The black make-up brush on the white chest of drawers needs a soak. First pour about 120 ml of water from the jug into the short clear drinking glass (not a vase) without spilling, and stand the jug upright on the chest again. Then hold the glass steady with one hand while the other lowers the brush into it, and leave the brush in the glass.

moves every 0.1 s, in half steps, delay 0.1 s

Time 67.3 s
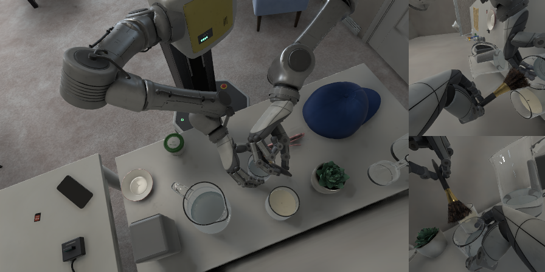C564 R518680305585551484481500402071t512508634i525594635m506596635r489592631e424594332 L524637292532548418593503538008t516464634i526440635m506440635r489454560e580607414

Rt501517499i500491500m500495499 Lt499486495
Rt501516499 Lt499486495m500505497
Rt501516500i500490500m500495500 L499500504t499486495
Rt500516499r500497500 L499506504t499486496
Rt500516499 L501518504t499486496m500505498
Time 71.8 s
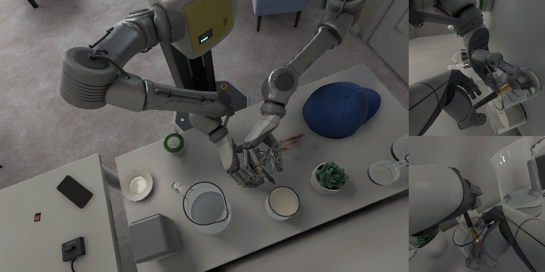C564 R518680305585551484481500402070t512509634i525594635m506595635r489592631e423594332 L521660299532548418593503538047t513481634i526417636m507417636r489457571e586630414

Rt498493501i500508501m500508500r500509500 L488446546
Rt498487500i500513500m500512500r500515500 L490434547
Rt498485499i500513499m500511500r500513499 L494428546
Rt499491499i500507499m500506500 L495430543
L497442537
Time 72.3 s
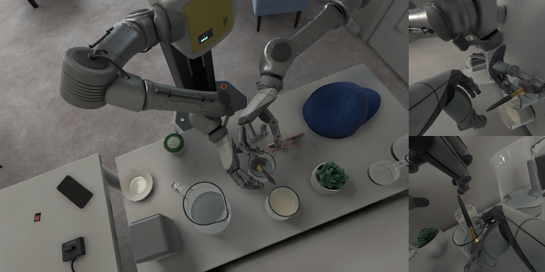C564 R518680305585551484481500402098t509494634i525608635m506608636r489608631e423594332 L519644310532548418593503537050t513482634i526416636m507416636r489457571e590617420

L498458527
R499496504 L499474518
R494494505
R486490506
R475486507
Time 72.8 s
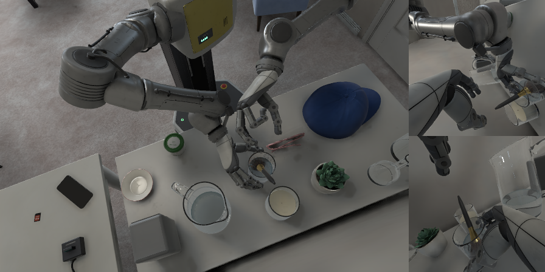C564 R517679306585551484481500402098t509494634i525608635m506608636r489608631e422593332 L519639313532548418593503538050t513482634i526416636m507416636r489457571e591612422

R464478508
R457468512
R450458514
R445450515
R448442513
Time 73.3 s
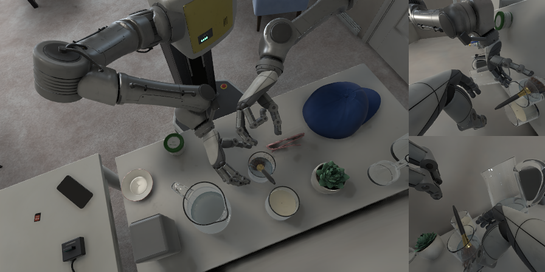C564 R505671308585551483481500402098t509494634i525608635m506608636r489608631e404591337 L518639313532548418593503538050t513482634i526416636m507416636r489457571e591612422

R452442513
R462450509
R472464508
R484476505
R493488504
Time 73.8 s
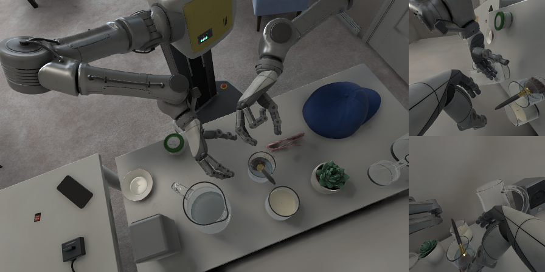C564 R496661310585551484481500402098t509494634i525608635m506608636r489608631e385593344 L518639313532548418593503538050t513482634i526416636m507416636r489457571e591612422

hold
hold
hold
hold
hold
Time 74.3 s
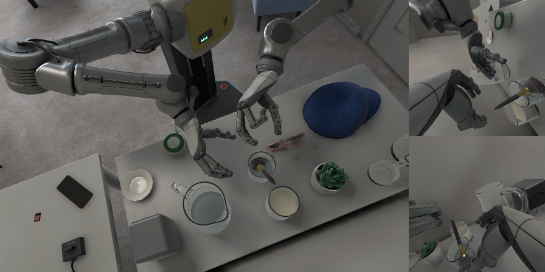C564 R496660310585551484481500402098t509494634i525608635m506608636r489608631e385593344 L518639313532548418593503538050t513482634i526416636m507416636r489457571e591612422

hold
hold
hold
hold
hold
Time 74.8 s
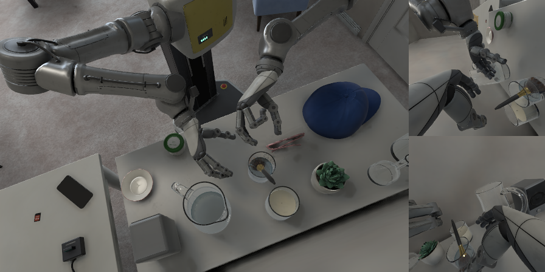C564 R496660310585551484481500402098t509494634i525608635m506608636r489608631e385593344 L518639313532548418593503538050t513482634i526416636m507416636r489457571e591612422

hold
hold
hold
hold
hold
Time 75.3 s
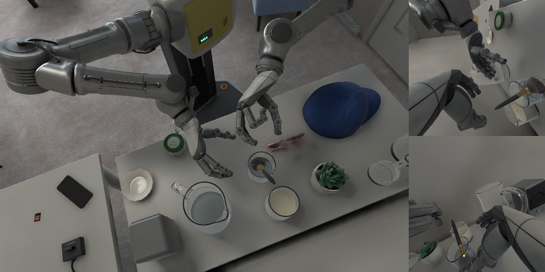C564 R496660310585551484481500402098t509494634i525608635m506608636r489608631e385593344 L518639313532548418593503538050t513482634i526416636m507416636r489457571e591612422

done
